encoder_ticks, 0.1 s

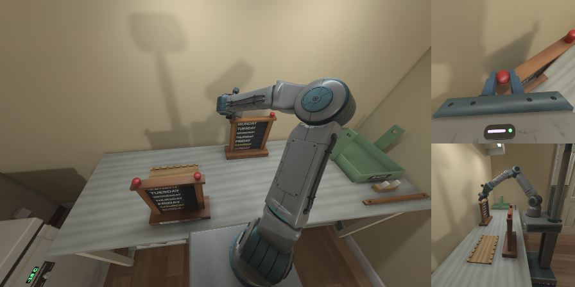R joints 44 37 64 107 -97 56 -79, 678 -67 345, 65 -41 -64, -53 -85 0, 26. Torso joints 606. Base. Camera 4 139 800, 70 -10 -71, -14 -99 0
2549,2468,2779,3262,940,2682,1147,26,606,0,0,2048

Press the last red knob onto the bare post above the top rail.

2547,2471,2775,3267,933,2681,1157,0,606,0,0,2048
